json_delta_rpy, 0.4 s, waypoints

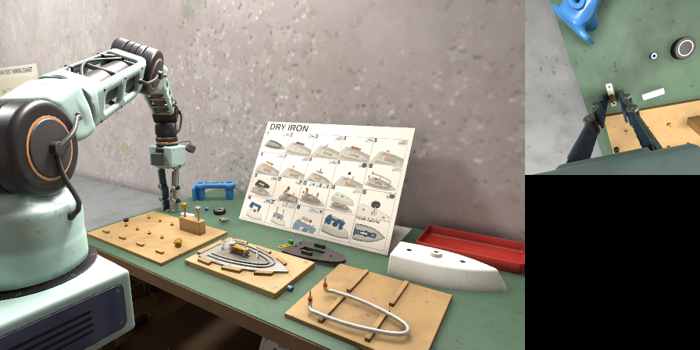R 546 422 862, -4 -1 -100, 11 -99 0, 27. Base. Camera -108 -480 1204, 75 62 -23, 63 -78 -2

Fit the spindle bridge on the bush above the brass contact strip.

{"arm": {"position": {"x": 0.0, "y": 0.1, "z": -1.9}, "rotation": {"roll": 0.1, "pitch": -0.1, "yaw": 0.0}}}
